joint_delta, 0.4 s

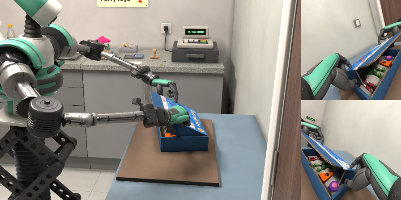R joints 68 54 -74 89 125 -22 -37, 601 -120 119, 19 54 -82, 72 49 50, 23, tips 14 20 124, 15 73 125, 6 43 74, -10 40 66, -21 39 60. L joints 66 65 -77 105 68 -10 25, 572 145 118, 31 -49 -81, -80 32 -51, 22, tips 14 -21 124, 15 -73 125, 6 -43 73, -10 -40 65, -21 -39 59. Torso joints 275. Camera 561 -1397 654, -5 95 -32, 100 5 0

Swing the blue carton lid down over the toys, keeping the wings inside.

R501499498498499500503484t501506499i501492499m500500497r500500497l500500498 L557493530504540344551534t501523500i499477500m500500501r500500501l500500499
